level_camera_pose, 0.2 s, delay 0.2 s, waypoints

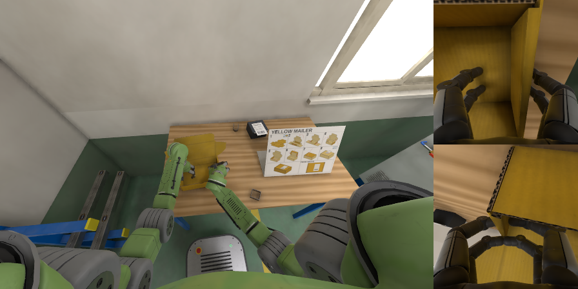R 9 767 421, 5 69 72, -95 26 -18, 7, tips 18 -11 130, 18 12 128, -18 2 127, -18 -10 127. L -198 807 384, -6 100 0, -99 -6 -14, 78, tips 18 47 147, 18 -47 146, -18 -45 147, -18 47 147. Base. Head -7 53. Camera 827, 0 79 61, 100 0 0
R502692355505569572405526482007t500500500i500500500m500500500r500500500 L450702346494600500401494486078t500500500i500500500m500500500r500500500 B500500500 E500500

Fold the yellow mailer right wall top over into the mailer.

R502697355505570571405526481000t500507497i500494498m500496498r500505498 L449705344489599499402489486064i500513501m500497500
